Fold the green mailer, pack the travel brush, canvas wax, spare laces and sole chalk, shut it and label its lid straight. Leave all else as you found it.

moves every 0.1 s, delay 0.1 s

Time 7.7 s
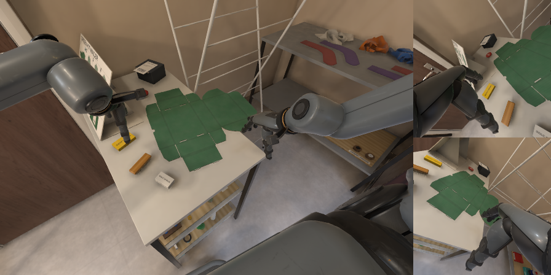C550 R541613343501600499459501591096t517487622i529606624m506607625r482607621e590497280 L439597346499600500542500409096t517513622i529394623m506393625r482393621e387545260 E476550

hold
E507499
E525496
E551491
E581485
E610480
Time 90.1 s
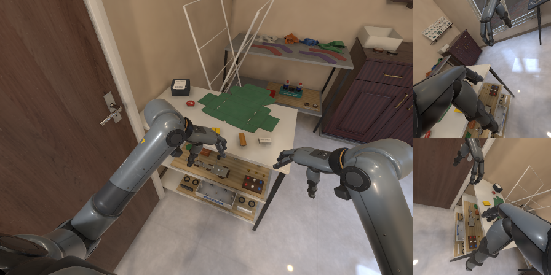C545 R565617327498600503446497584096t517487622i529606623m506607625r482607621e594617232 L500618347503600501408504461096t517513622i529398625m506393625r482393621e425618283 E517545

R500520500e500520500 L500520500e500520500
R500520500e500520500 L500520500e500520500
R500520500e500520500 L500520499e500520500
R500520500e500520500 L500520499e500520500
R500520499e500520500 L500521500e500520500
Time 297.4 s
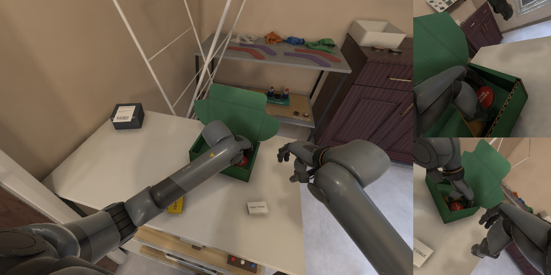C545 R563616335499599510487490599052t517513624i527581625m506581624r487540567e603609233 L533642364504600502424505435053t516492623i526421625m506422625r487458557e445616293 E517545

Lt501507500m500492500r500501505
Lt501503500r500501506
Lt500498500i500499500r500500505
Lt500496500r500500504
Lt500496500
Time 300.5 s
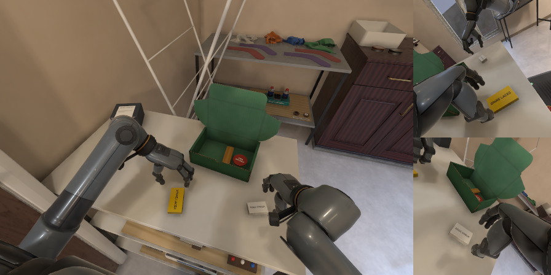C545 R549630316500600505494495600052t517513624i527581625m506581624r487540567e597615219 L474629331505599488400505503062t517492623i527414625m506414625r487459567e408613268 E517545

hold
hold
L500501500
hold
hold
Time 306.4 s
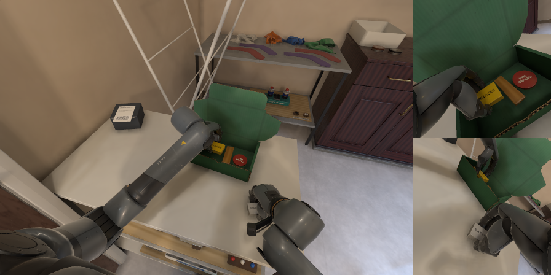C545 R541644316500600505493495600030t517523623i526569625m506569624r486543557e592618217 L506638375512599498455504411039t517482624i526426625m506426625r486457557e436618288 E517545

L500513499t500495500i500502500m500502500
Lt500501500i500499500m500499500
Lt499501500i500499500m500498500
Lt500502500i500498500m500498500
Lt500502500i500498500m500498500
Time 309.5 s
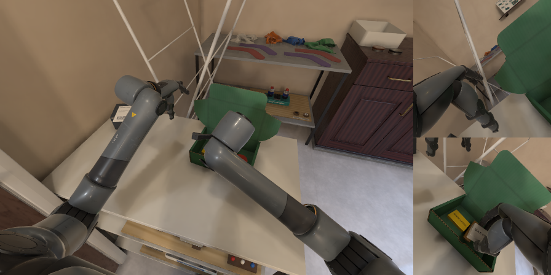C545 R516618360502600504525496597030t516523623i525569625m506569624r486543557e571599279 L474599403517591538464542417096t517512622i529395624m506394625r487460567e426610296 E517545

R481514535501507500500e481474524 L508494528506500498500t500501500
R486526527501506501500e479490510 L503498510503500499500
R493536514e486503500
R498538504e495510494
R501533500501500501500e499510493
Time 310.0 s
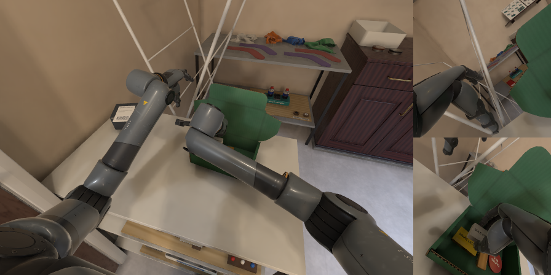C545 R508630374502600504535496594030t516523623i525569625m506569624r486543557e562593285 L477597414520587545465549420096t517513622i529395624m506394625r487460567e429608300 E517545

R501522500t502513497i500493498m500494498e500507495
R500512499t501505499i500498499m500498499
Rt500499500i500501500m500501500
Rt500499500i500501500m500501500
Rt500498500i500502500m500502500
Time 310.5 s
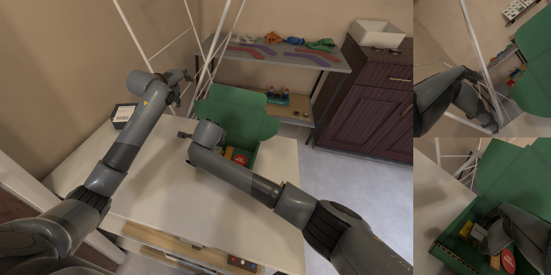C545 R508638374502600504535495594033t516521623i526570625m506570624r486543557e562595284 L477597414520587545465549420096t517513622i529395624m506394625r487460567e429608300 E517545

Rt500498500i500502500m500502500
Rt500496500i501506500m500505500r500499502
Rt500497500r500499505
Rt501499500r500498506
Ri500501500r500498506
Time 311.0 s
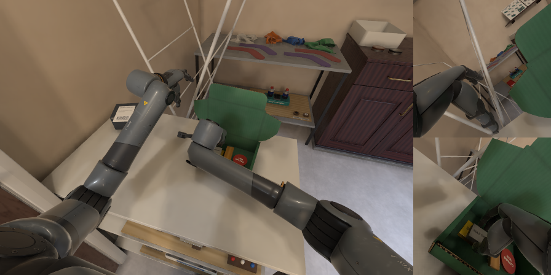C545 R508638374502600504535495594041t516517623i526575625m506575624r487542559e562595284 L477597414520587545465549420096t517513622i529395624m506394625r487460567e429608300 E517545

Rr500499505
Rr500500504
hold
hold
R500479499t500498500i500502500m500503500
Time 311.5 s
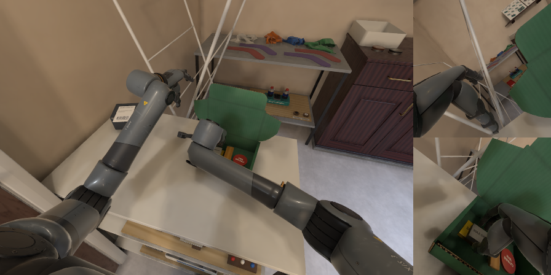C545 R508638374502600504535495594042t517518623i526576625m506576624r487541566e562595284 L477597414520587545465549420096t517513622i529395624m506394625r487460567e429608300 E517545

R501459497t500497500i500503500
R505452491501499499500t500492500i501508500m500508500
R511457482502498499500t500491500i501509500m500508500e521494501
R518470471503497499500m500507500e537495495
R526484461503496499500i500503500e545502485
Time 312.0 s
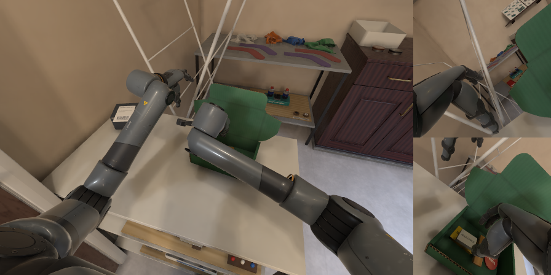C545 R511618369502600508533492594058t517510623i527585625m506584625r487541566e572592284 L477597414520587545465549420096t517513622i529395624m506394625r487460567e429608300 E517545

R530492455503496498500e545510476
R528495457503496498500e539511473
R517498474502497499500
R505501491
hold
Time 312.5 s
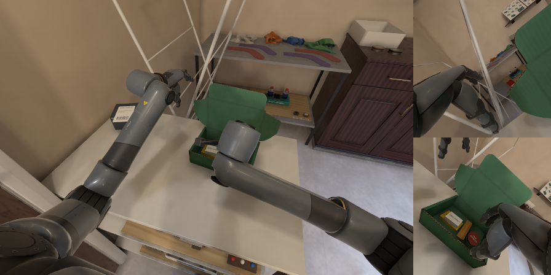C545 R523614351503599514526486595062t517507623i527586625m506586624r487541566e588596274 L477596414520587545465549420096t517513622i529395624m506394625r487460567e429608300 E517545

hold
hold
R500499499 L500499499
R501499499 L501499499
Lr500501505
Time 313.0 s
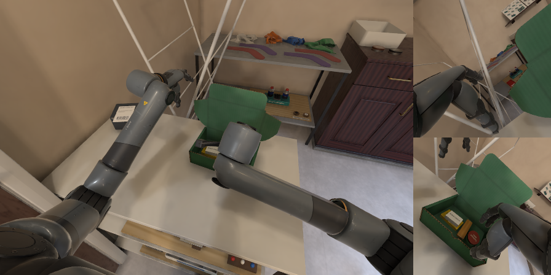C545 R523614351503599513526486596062t517507623i527586625m506586624r487541566e588596274 L477597414520587545465549420096t517513622i529395624m506394625r487460567e429608300 E517545

Lr500499524
Lr499473549
Lr496446549
Lr495436528
Lr496456506
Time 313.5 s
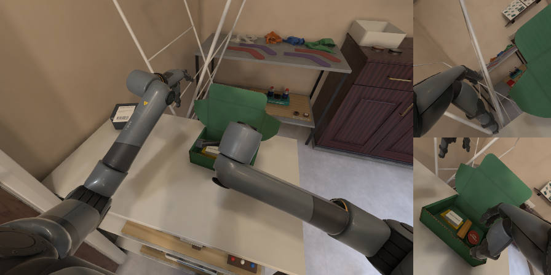C545 R523614351503599513526486596062t517507623i527586625m506586624r487541566e588596274 L477597413520587545465549420096t517513622i529395624m506394625r485425621e429608300 E517545

Lr498483498
Lr499493499
Rt500499500i500501500
Rt500495501i501506501m500503501r500499505
Rt500488500i501510501m500510501r500501524
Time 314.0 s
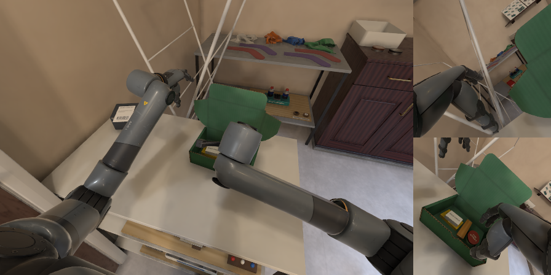C545 R523614351503599513526486596065t517506624i527588625m506587625r487540567e588596274 L477597413520587545465549420096t517513622i529395624m506394625r482393621e429608300 E517545

Rt500483499i502516499m500516500r499527549
Rt500485498i501514498m500517499r496554549
Rr495564529
Rr497538507
Rr498517498
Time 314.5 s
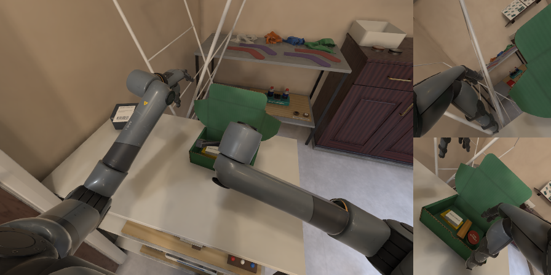C545 R523614351503599513526486596096t517488622i529606623m506606625r483600623e588596274 L477597413520587545465549420096t517513622i529395624m506394625r482392621e429608300 E517545

Rr499507498
hold
hold
hold
Rr500501500
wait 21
Rt500504501i500495501m500495500r501494500 Lt500489502i500505501m500504500r501506500
Rt500510501i499490501m500489500r501489500 Lt500483502i499510501m500510500r501511500
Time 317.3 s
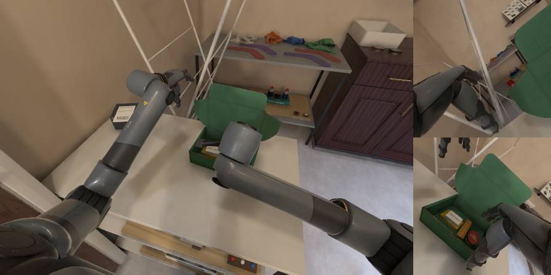C545 R523614351503599513526486596096t516487622i529606623m506607624r482607621e588596274 L477597413520587545465549420096t517513622i529395624m506394625r482393621e429608300 E517545

Rt500510501i499489501m500488500r501488500 Lt500483501i499511500m500511499r501511500
Rt500513501i499487500m500488500r501488500 Li499509499m500511500r501511500
Rt500514500i499488500m500488500r501488500 Li499508499m500510500r501510500
Rt500513500i499488500m500488500r501488500 Lt500491500i500504500m500504500
Rt500512500i499488500m500488500r501488500 Lt499500500i500503500m500505500
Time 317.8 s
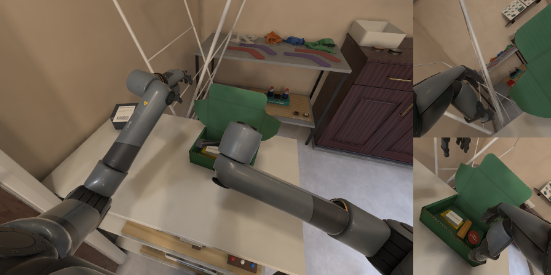C545 R523614351503599513526486596066t517506624i527587625m506588624r484588621e588596274 L477597413520587545465549420067t517494623i527411625m506410625r484410621e429608300 E517545

Rt500512500i499488500m500488500r501488500
Rt500510500i499488500m500488500r501488500 Li500501500
Rt500509500i499488500m500488500r501488500
Rt500509500i500495500m500493500r500495500
Rt500508500i500495500m500495500r500495500
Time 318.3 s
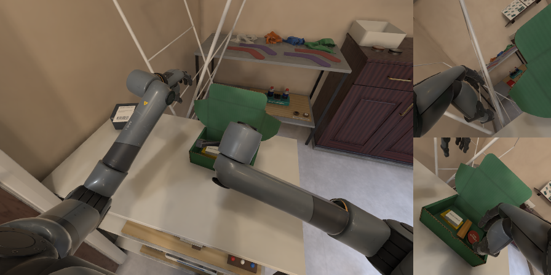C545 R523614351503599513526486596035t517520624i526570625m506571625r485571621e588596274 L477597413520587545465549420064t517494624i527412625m506413625r484412621e429608300 E517545

Rt500501500m500499500r500497500
Rt501510497i499490498m500495499
Rt500502500i500499500m500498500
Rt501510498i500495499m500497499
Rt500496502i500504501m500501501
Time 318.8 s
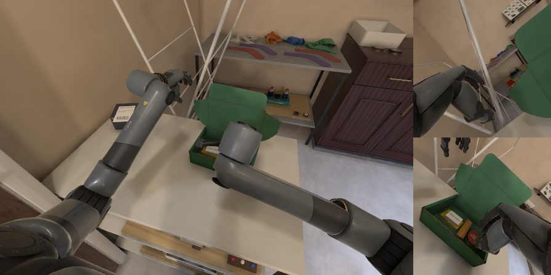C545 R523614351503599513526486596017t517530623i525562624m506565624r486566621e588596274 L477597413520587545465549420064t517494624i527412625m506413625r484412621e429608300 E517545

Rt500497501
hold
hold
hold
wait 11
R500508497
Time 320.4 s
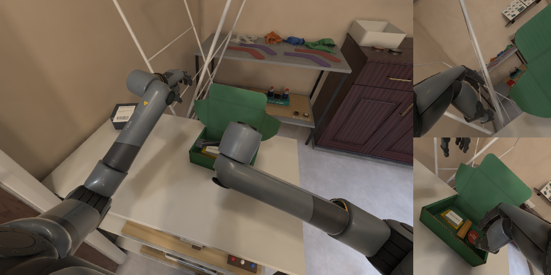C545 R523614351503599513526486596021t517528624i525565625m506566625r486566621e588596274 L477597413520587545465549420064t517494624i527412625m506413625r484412621e429608300 E517545

R499524490500501500500
R499533487t500502500i500499500m500499500r500496500
R500531491t500509498i500495499m500497499
R500525496t500502500i500498500r500499500
R500522499t500506498i500496499m500497499r500499500e502503495
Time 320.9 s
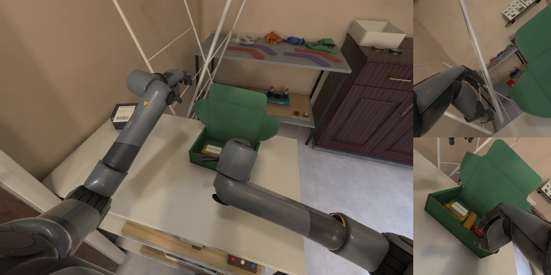C545 R523627347504599513527486595015t517532623i525563624m506564625r486563621e589601268 L477597414520587545465549420064t517494624i527412625m506413625r484412621e429608300 E517545

R500518501t501515495i499491497m500495498
R501509501t503524491i499486495m500493498r500497500
Rt502518493i499489496m500495498r500495500 L500500500
Rt501509497i499493498r500495500
Rt502513494i499489496m500497499
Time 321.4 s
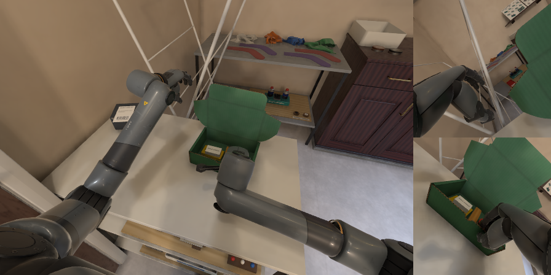C545 R523633347504599513527486595000t518543620i525558623m506557622r486560621e590602267 L477597414520587545465549420064t517494624i527412625m506413625r484412621e429608300 E517545

Rt503519490i499485494m500496498
Rt503521490
Rt503521489i499483493m500494498r500498500
Rt503521490
Ri499482493r500498500
R500501499t503522489m500493497r500498500
R500506499
R500510500t503523489i498481492r500498500
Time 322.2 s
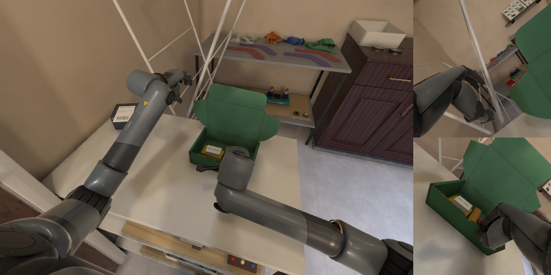C545 R523633347504599514527486595000t517544620i524558624m506556623r487555621e590602267 L477597414520587545465549420064t517494624i527412625m506413625r484412621e429608300 E517545

R500513500r500495498
R500515500
R500516500t504523488i499482493m500493498r500495498
L499502503
R500515500
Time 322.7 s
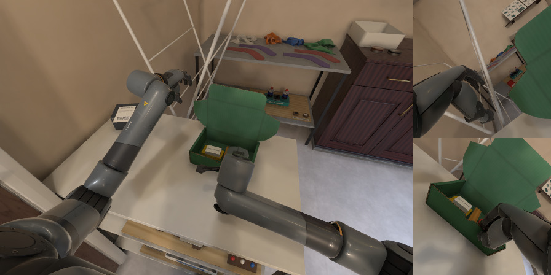C545 R523634348504599515527484595000t517544620i524558624m506556623r487554621e589602268 L477596414520587545465549420064t517494624i527412625m506413625r484412621e429608301 E517545

hold
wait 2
L500502504
L500503505
hold
hold
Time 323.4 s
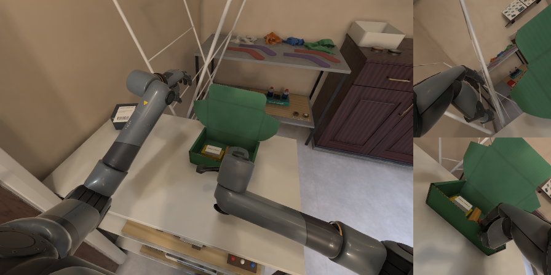C545 R523634348504599515527484595000t517544620i524558624m506556623r487554621e589602268 L477597415520587545465549420064t517494624i527412625m506413625r484412621e429608301 E517545

L515508508
L529514513
L531513509
L525508502
L514503497
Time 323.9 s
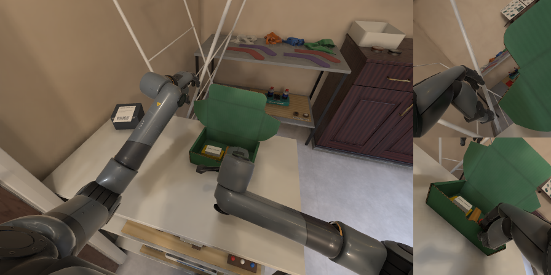C545 R523634347504599515527484595000t517545620i524558624m506557623r487554621e589602267 L487601417520587545465549420064t517494624i527413625m506413625r484412621e436608303 E517545

L506501494
L503502494
L502502494t501500500
L502502493
L503502492
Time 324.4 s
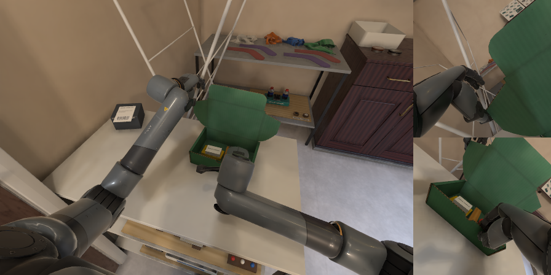C545 R523634348504599515527484595000t517545620i525558624m506557623r487554621e590602267 L490601413520587545465549420064t514494623i527413625m506413625r484412621e436610301 E517545

L503501491t504500500
L502501490
L503501489499501499500
L505501489499503498500t505501501
L506501491498505496500t506501501
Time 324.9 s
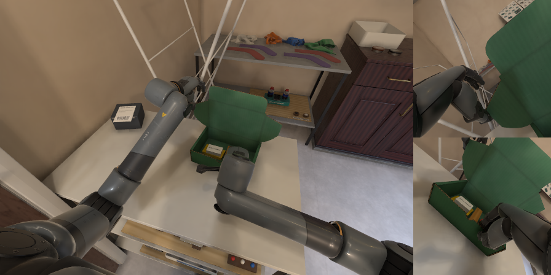C545 R523634348504599515527484595000t517545620i525559625m506556623r487554621e590602267 L491600407521587544464549421064t514493623i527413625m506413625r484412621e435613297 E517545

L507501494497507494500
L506501496496508494500
L505501496496508494500t504499500
L504500498498505496500
Lt502498500
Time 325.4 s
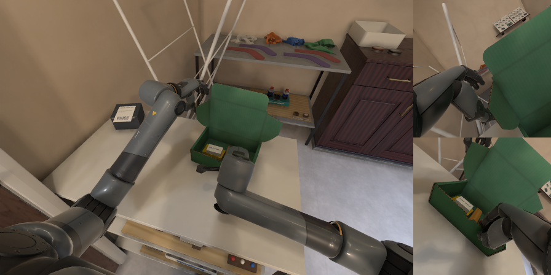C545 R523634348504599515527484595000t517545620i525559625m506556623r487554621e590602267 L494600403535586536458549424065t519495624i527413625m506413625r484412621e431612297 E517545

hold
L500501502
Rt504521490i499482492 L500501501499500499500t501499500
Rt503519491i499483493m500494497 L501502499497504496500t500499500
Rt503518491i499484493 L502502498495508493500
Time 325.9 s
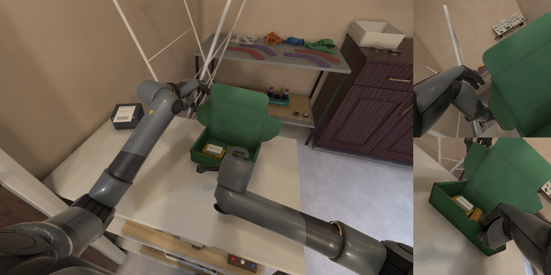C545 R523634348504599515527484595000t517545620i525559624m506556623r487554621e589602267 L494600402539586534457549425064t518494624i527413625m506413625r484412621e431611297 E517545

Rt503517493i499484494m500494498 L503501497494509492500t500499500
Rt503516493i499485494 L503500496494510491500
Rm500495498 L502501495493511490500
Rr500497499 L501501495492512489500
L501501495492512488500
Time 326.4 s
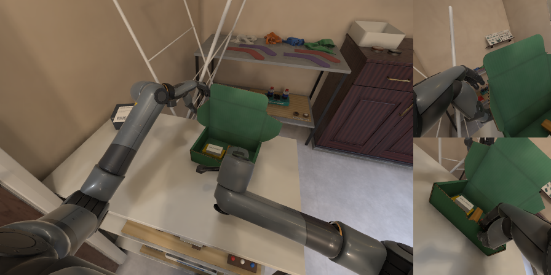C545 R523634348504599515527484595000t517544620i525559624m506556623r487553621e589602268 L496600399559580514451549428064t516493624i527413625m506413625r484412621e427609299 E517545

L502501496491512489500
L504502499491511490500t502500500
Rt502515493 L506502502491509492500
L507503503491508493500
L506503504491508493500t503500500
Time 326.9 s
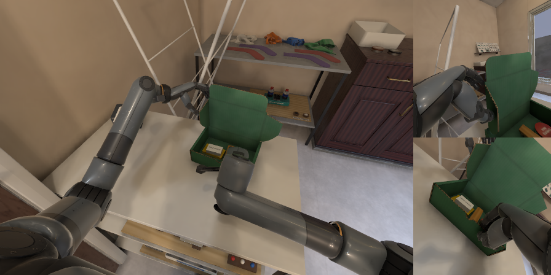C545 R523634347504599515527484595000t517544620i525559624m506556623r487553621e589602267 L499600396572568490445547431064t516494623i527413625m506413625r484412621e430606304 E517545

L506504504490508493500
L507504503491507493500t502496500i500503500m500503500r500502500
L508504501491505493500t501495500m500501500r500505500
L507504500490504494500t501487500i499507500m500503500
L507505500490504494500t502477498i499512499m500506499
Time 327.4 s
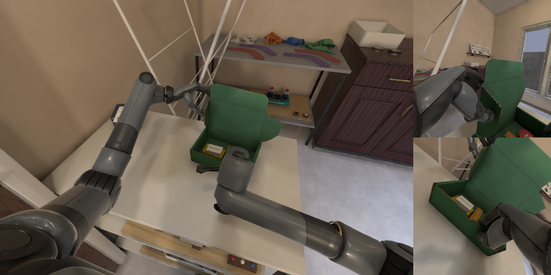C545 R523634348504599515527484595000t517544620i525559624m506556623r487553621e589602267 L502601396578555470443543430059t516491623i527416625m506415625r484416621e436602309 E517545

Ri499486495 L507505500491503495500t502476497i499513499m500508499r500505500
L506505500493500497500t502478496i499513499m500510499r501508500
L505504500495498498500t501488498i499509499m500506499
L505504500495497499500t501490498i499511498m500508499r500505500
L506504500495497500500t501491498i499511498m500507499r501508500
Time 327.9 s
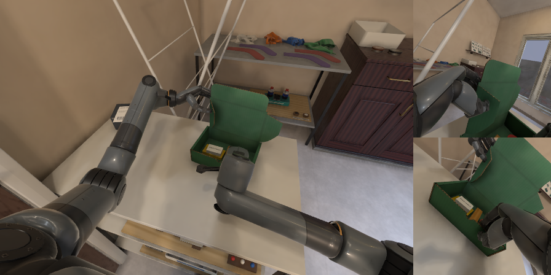C545 R523634348504599515527484595000t517545620i525559625m506557623r487554621e590602267 L505602395581546463445537425025t517470621i526430624m506426623r485424621e438603309 E517545

L506505500496497500500t500494499i500507499m500506500r501508500
L505505500496497500500t500494499i500506499r501507500
L504505500497497500500t501489497i500508499m500504500
L504504500498497500500t501489496i499508498
L503504501498497500500t502487496i499511498m500506499r500504500
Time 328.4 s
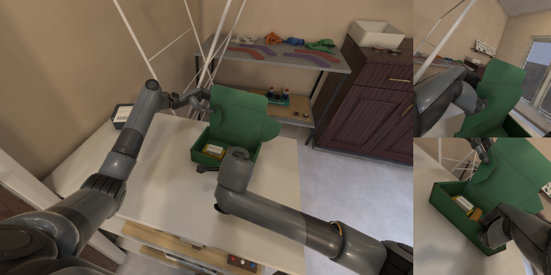C545 R523634348504599515527484595000t517545620i525559625m506557623r487554621e590602267 L507603394583543465449533420009t517462620i525437623m506434623r486433621e438605307 E517545

L502504501498497500500t501491497m500505499r500505500
L502504501498497500500t501494499
L503504501498497500500t501493498i499509497m500503500r500504500
L504505501498496500500t501491497i499510497
L504505501498496500500t501489497i499512497m500503500r500503500
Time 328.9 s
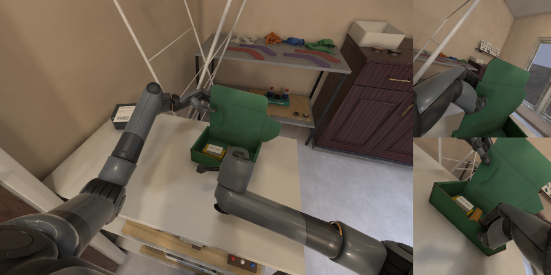C545 R523634348504599515527484595000t517545620i525559625m506557623r487554621e590602267 L508603395586541469455530416003t517459620i525439623m506440622r486439621e437607304 E517545

L504506501498497501500m500503500
L504506500498497501500t501489497i499514496m500503500r500502500
L504507500498496501500t501488496i499516494m500504499r500503500
L505507500498497500500m500505499
Li499516494m500505498
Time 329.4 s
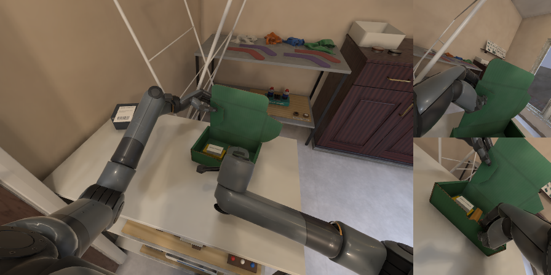C545 R523634348504599515527484595000t517545620i525559625m506557623r487554621e590602268 L508603395588540474461527412001t517458620i525439624m506442623r487443621e437609302 E517545

L505507501499500501500
hold
hold
R500506499t502511496i499489496m500496499r500497499 L506506501501504501500t500491497i499512496m500503499
R500500499t501504499i500496499m500499500r500499500 L509506503502508500500t500497499i500504499m500501500
